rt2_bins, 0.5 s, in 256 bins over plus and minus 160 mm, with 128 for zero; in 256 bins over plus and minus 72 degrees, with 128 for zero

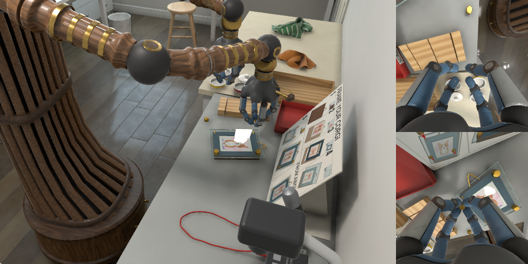R 801 -18 83, 0 0 -100, -96 -28 0, 12, tips 0 -15 179, 16 0 179, 0 17 179, -16 0 179. L 661 190 123, -1 0 -100, -84 -55 1, 30, tips 0 25 179, 25 0 179, 0 -25 178, -25 0 179. Base. Camera 772 -1023 822, -14 76 -63, 98 20 2

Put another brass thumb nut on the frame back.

0 126 128 107 128 128 155 255 128 128 128 128 128 128 128 128 128 128 128 128 128 128 128 128 128 128 216 128 128 128 128 128 128 128 128 128 128 128 128 128 128 128
